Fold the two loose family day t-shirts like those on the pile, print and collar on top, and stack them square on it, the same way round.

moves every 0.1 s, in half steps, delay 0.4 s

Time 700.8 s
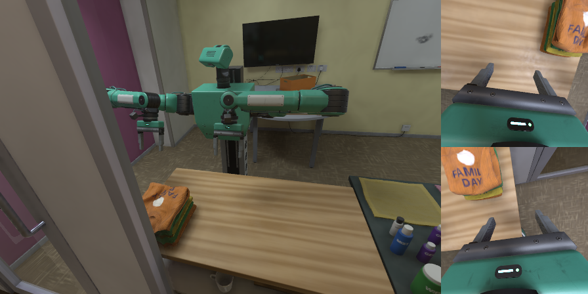C528 R414609455490594466404500528090e347565531 L501609430490594466404500528090e598560435

L502498504
L502498504
hold
hold
hold
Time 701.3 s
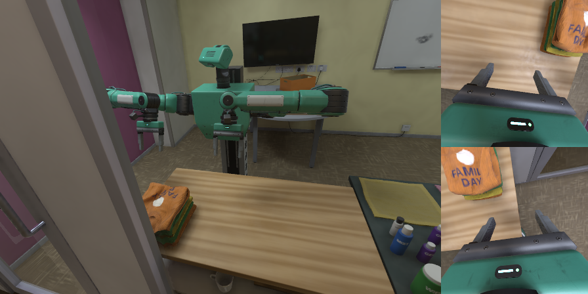C528 R414609455490594467404500527090e347565531 L500609430490594467404500528090e598560435

hold
hold
hold
hold
hold
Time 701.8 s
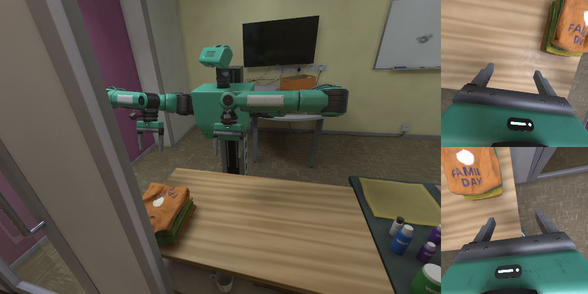C528 R414609455490594467404500527090e347565531 L500609430490594467404500529090e598560435

hold
hold
